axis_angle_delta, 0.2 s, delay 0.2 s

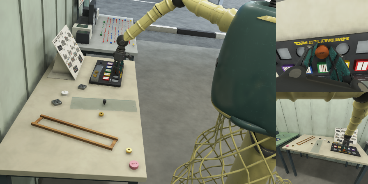R 829 -504 42, 7 -1 -100, 14 99 0, 39. Base. Camera 319 1168 835, 17 -86 -48, -96 -26 13

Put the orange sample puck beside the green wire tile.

position: 0.2 -0.1 -0.5; rotation: 0.15 0.99 0.02 4.0; gripper: 2.8
base: 0.0 0.0 0.0
